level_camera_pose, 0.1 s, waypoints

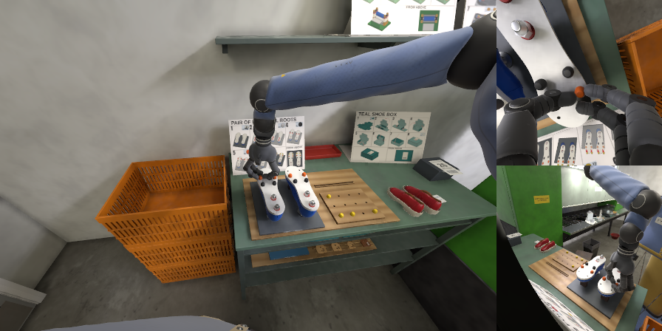R 56 509 536, 0 100 0, -94 0 35, 4, tips 0 -16 159, 15 17 161, -15 5 158. Base. Camera 639, 0 64 77, 100 0 0
R514627384500600500406500535004t500500500i500500500m500500500 B500500500

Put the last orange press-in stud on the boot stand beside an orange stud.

R514628384500600500406500535002t500501500i500499500m500501500 B500499500
